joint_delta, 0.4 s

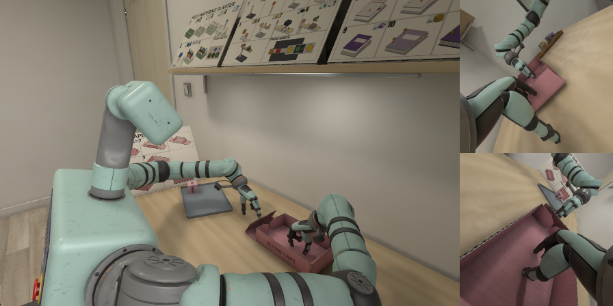R joints 84 45 -59 74 130 -82 -35, 600 -81 774, 0 0 -100, -11 99 0, 21, tips 13 17 105, 13 64 105, 5 36 62. L joints 68 58 -45 89 133 -67 -38, 579 126 792, 3 -29 -96, -10 95 -29, 56, tips 13 10 103, 13 -79 106, 5 -37 62. Torso joints 113. Base. Camera 74 -505 1314, 51 79 -32, 84 -55 -2

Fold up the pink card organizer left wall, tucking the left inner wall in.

R493492497493492506492508t501500500i499517499m500500500 L503498499496501498501501t500500500i500499500m499500500 T499 B500500500
